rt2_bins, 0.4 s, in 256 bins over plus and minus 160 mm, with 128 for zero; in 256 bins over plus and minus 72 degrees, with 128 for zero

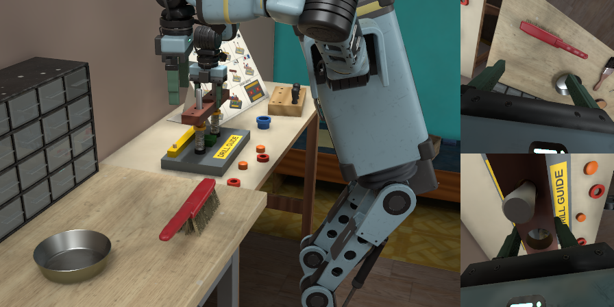R 430 -165 171, 0 2 -100, -98 20 0, 57. L 408 438 404, 0 0 -100, 0 100 0, 110. Base. Camera 181 1633 786, 9 -91 -40, -100 -10 0

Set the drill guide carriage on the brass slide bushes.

0 127 129 128 128 128 128 146 128 128 128 128 128 128 0 128 128 128
